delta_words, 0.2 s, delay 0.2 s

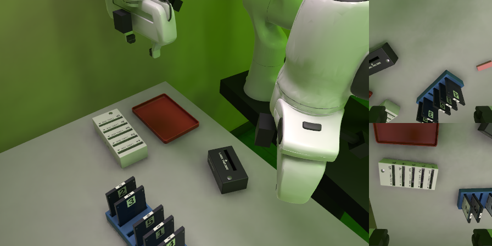R -93 377 669, 0 100 -6, 66 -4 -75, 76. L 153 408 356, -4 100 5, -19 5 -98, 80. Camera 684, 0 67 74, 100 0 0

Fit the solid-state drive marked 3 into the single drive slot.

R left 2 down 23 near 34 tipaway 2 cw 24 tipright 4 close 62 L right 0
